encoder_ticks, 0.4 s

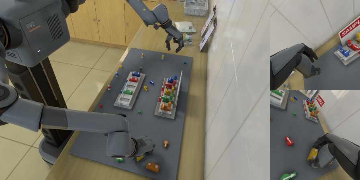R joints 65 53 -83 73 113 -36 -43, 656 -191 33, 0 0 -100, 51 86 0, 44, tips 17 16 123, 26 77 124, 6 77 124, -13 40 64. L joints 63 94 -84 106 63 -36 51, 607 424 175, 0 0 -100, -100 -9 0, 30, tips 17 -24 123, 26 -70 125, 6 -70 125, -13 -40 67. Torso joints 698. Base. Camera 786 -546 755, -29 66 -69, 92 40 0
2788,2648,1107,2883,3335,1640,1562,44,17,16,123,26,77,124,6,77,124,-13,40,64,2768,3117,1094,3259,2768,1639,2633,30,17,-24,123,26,-70,125,6,-70,125,-13,-40,67,698,0,0,2048

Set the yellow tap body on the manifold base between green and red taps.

2731,2657,1196,2916,3229,1611,1629,29,18,27,122,26,71,124,6,71,123,-13,40,59,2767,3117,1094,3258,2767,1640,2634,30,17,-23,123,26,-70,125,6,-70,124,-13,-40,68,699,0,0,2048
